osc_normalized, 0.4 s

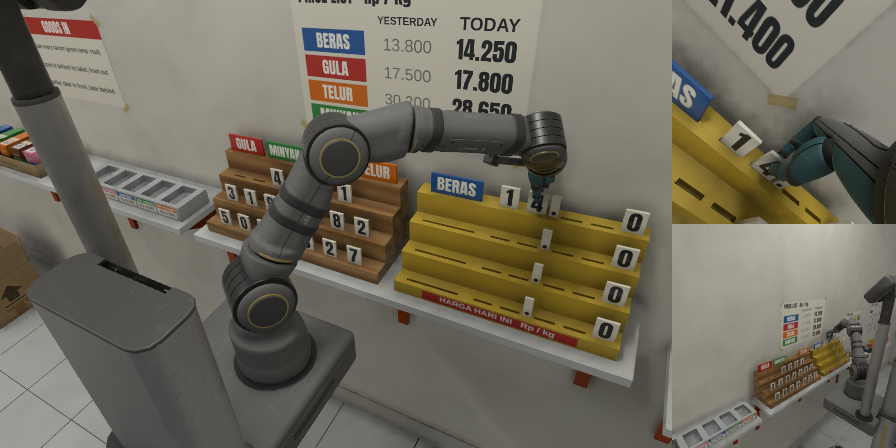R 496 -334 1070, 10 0 -99, 99 -7 10, 0, tips 12 30 104, 14 46 106, 5 37 60. Base. Camera -345 -439 1585, 68 46 -57, 51 -86 -9

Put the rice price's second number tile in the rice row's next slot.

[0.000, 0.000, 0.000, 0.000, 0.000, 0.000, 0.90, -0.001, -0.021, 0.000, -0.007, 0.036, 0.005, 0.000, 0.000, 0.000, 0.000, 0.000, 0.000]
